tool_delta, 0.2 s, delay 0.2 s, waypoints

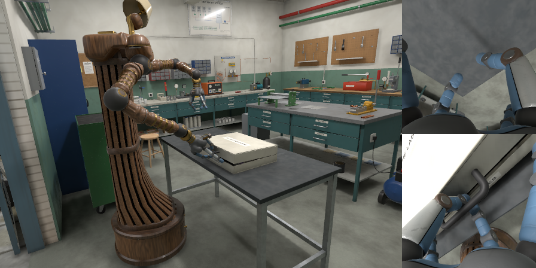R 41 521 1447, 64 68 35, -63 73 -27, 0, tips 0 -10 179, 131 0 169, 0 7 179, -131 0 169. L -43 311 2062, 0 100 -1, -87 0 -48, 44, tips 0 32 179, 144 0 160, 0 -32 179, -146 0 158. Base. Camera 590, -1 26 97, 100 5 0

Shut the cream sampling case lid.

R500493490499500500505t500493500i510500492m500508500r490500493 L500500500500500501501t500500500i503500497m500500500r501500501 B500500500
